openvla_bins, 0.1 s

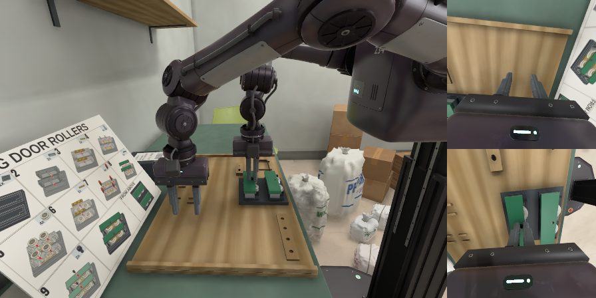R 87 81 697, 4 93 36, 100 -1 -8, 7. L -86 137 532, 4 93 36, -100 1 7, 40. Base. Camera 1221, -4 -93 -36

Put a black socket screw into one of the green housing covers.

128 128 128 130 169 144 0 128 128 128 128 128 128 92 128 128 128
